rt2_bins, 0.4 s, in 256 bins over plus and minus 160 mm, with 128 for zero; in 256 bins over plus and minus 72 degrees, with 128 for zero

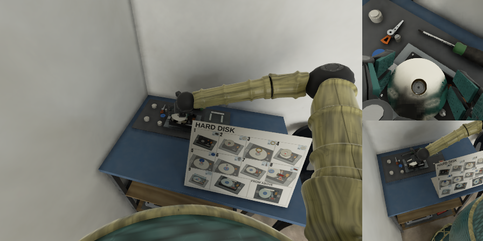R 800 -92 76, 60 6 -80, -4 -99 -10, 94. Base. Head -8 46. Camera 130 -11 699, 69 -9 -72, -13 -99 0

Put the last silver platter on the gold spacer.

0 128 127 117 128 130 128 54 128 128 128 128 128
